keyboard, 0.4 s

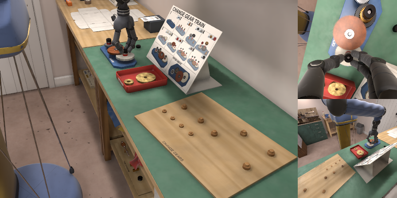R -118 632 1454, -1 100 1, 74 0 68, 17, tips 0 -20 176, 15 19 178, -15 19 177. Base. Camera 1571, 0 54 84, 100 -1 0

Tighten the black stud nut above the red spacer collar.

> d1 q23 z7 thumb 0 -11 3 index 0 10 2 middle 0 9 2
